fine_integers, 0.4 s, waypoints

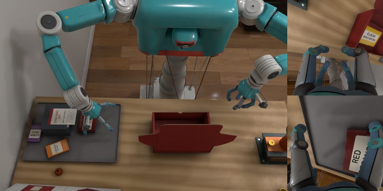R 440 -362 843, -1 32 -95, -70 -68 -23, 126, tips 0 -86 115, 92 0 110, 0 92 111, -85 0 116. L 405 212 968, 11 -22 -97, 90 -39 19, 45, tips 0 29 123, 29 0 123, 0 -29 123, -29 0 123. Base. Camera 944 -151 1899, -51 -2 -86, -3 100 0
44009,-36187,84292,-26270,10636,1879,12610,0,-8552,11537,9221,0,11033,0,9153,11074,-8492,0,11565,40508,21197,96839,24362,15699,-409,4535,0,2935,12317,2930,0,12318,0,-2940,12287,-2931,0,12270,0,0,0

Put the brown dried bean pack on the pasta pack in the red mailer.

43798,-35912,84187,-26076,10563,2177,12610,0,-8565,11536,5848,0,12472,0,6171,12416,-8526,0,11545,40573,21175,96827,24366,15702,-415,4524,0,2938,12353,2955,0,12272,0,-2973,12272,-2942,0,12265,17,0,0
